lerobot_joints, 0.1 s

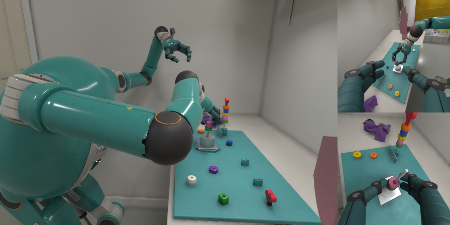R joints 103 41 -58 111 -119 67 -74, 518 116 125, 38 58 -72, 92 -30 25, 25, tips 0 -23 146, 12 19 146, -12 21 147. L joints 38 85 50 119 -58 84 -106, 396 279 364, 51 -68 -52, -86 -46 -23, 40, tips 0 29 146, 12 -28 147, -12 -28 147. Torso joints 369. Base. Camera 441 -626 362, -11 96 -27, 99 12 2
{"right_j1.pos": 103.0, "right_j2.pos": 40.5, "right_j3.pos": -58.4, "right_j4.pos": 110.7, "right_j5.pos": -118.9, "right_j6.pos": 66.6, "right_j7.pos": -74.5, "right_grip.pos": 20, "right_thumb_x.pos": 0.0, "right_thumb_y.pos": -22.8, "right_thumb_z.pos": 145.9, "right_index_x.pos": 11.5, "right_index_y.pos": 18.6, "right_index_z.pos": 146.3, "right_middle_x.pos": -11.5, "right_middle_y.pos": 20.7, "right_middle_z.pos": 147.1, "left_j1.pos": 37.6, "left_j2.pos": 85.4, "left_j3.pos": 49.9, "left_j4.pos": 118.6, "left_j5.pos": -58.2, "left_j6.pos": 84.4, "left_j7.pos": -106.5, "left_grip.pos": 32, "left_thumb_x.pos": 0.0, "left_thumb_y.pos": 29.2, "left_thumb_z.pos": 145.5, "left_index_x.pos": 11.5, "left_index_y.pos": -27.7, "left_index_z.pos": 146.7, "left_middle_x.pos": -11.5, "left_middle_y.pos": -28.3, "left_middle_z.pos": 146.7, "t1.pos": 369.0, "forward.pos": 0.0, "left.pos": 0.0, "turn_left.pos": 0.0}

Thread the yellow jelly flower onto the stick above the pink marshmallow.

{"right_j1.pos": 103.5, "right_j2.pos": 43.2, "right_j3.pos": -56.9, "right_j4.pos": 114.0, "right_j5.pos": -116.8, "right_j6.pos": 68.0, "right_j7.pos": -73.7, "right_grip.pos": 34, "right_thumb_x.pos": 0.0, "right_thumb_y.pos": -31.0, "right_thumb_z.pos": 144.8, "right_index_x.pos": 11.5, "right_index_y.pos": 29.7, "right_index_z.pos": 146.3, "right_middle_x.pos": -11.5, "right_middle_y.pos": 30.0, "right_middle_z.pos": 146.1, "left_j1.pos": 37.6, "left_j2.pos": 85.4, "left_j3.pos": 49.9, "left_j4.pos": 118.6, "left_j5.pos": -58.2, "left_j6.pos": 84.4, "left_j7.pos": -106.5, "left_grip.pos": 32, "left_thumb_x.pos": 0.0, "left_thumb_y.pos": 29.0, "left_thumb_z.pos": 145.5, "left_index_x.pos": 11.5, "left_index_y.pos": -27.6, "left_index_z.pos": 146.7, "left_middle_x.pos": -11.5, "left_middle_y.pos": -28.1, "left_middle_z.pos": 146.7, "t1.pos": 369.1, "forward.pos": 0.0, "left.pos": 0.0, "turn_left.pos": 0.0}
